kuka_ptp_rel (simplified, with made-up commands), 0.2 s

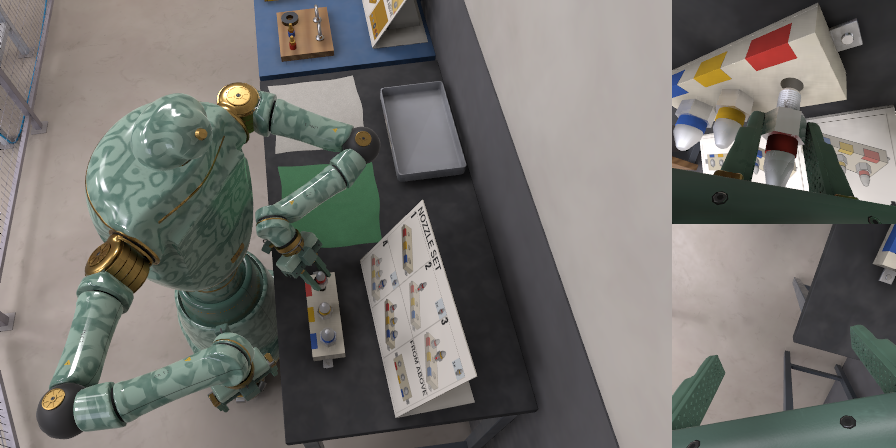R joints 130 65 -111 117 -111 112 -142, 415 -313 215, -1 0 -100, 43 90 0, 110. L joints 89 17 -102 131 79 -120 150, 398 18 83, 60 -9 -79, 12 99 -2, 34. Torso joints 315. Base. Camera 756 -468 1402, -26 42 -87, 89 46 -4

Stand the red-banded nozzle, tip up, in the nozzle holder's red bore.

L: PTP_REL {A1 -0.52, A2 0.03, A3 -0.41, A4 -0.12, A5 -0.81, A6 0.14, A7 -0.03}
L: GRIP(24.1)
